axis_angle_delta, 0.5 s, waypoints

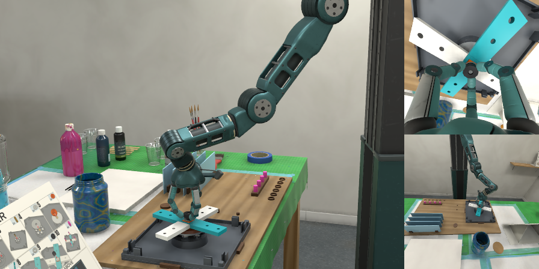R 478 99 115, 1 0 -100, 45 89 0, 26, tips 0 -23 152, 17 10 151, -19 11 152. Base. Camera 333 1608 753, 6 -97 -25, -100 -6 -3

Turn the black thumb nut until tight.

position: 0.1 -0.2 0.1; rotation: 0.01 0.01 -1.00 59.7; gripper: 1.2; thumb: 0.0 1.2 -0.5; index: -1.4 -0.8 -0.7; middle: 1.6 -1.0 -0.8
base: 0.0 0.0 0.0
